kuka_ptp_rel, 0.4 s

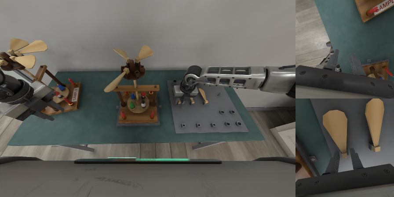R joints 73 43 -102 100 -108 69 -120, 411 -186 838, 0 0 -100, 2 -100 0, 30. L joints 87 97 -96 135 -96 83 -79, 270 360 982, 0 0 -100, 89 -46 0, 34. Torso joints 474. Base. Head 0 57. Camera 110 0 1333, 55 0 -84, 0 -100 0

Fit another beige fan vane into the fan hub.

R: PTP_REL {A1 -0.06, A2 -0.02, A3 0.03, A4 -0.08, A5 -0.01, A6 0.03, A7 0.44}
R: GRIP(0.0)
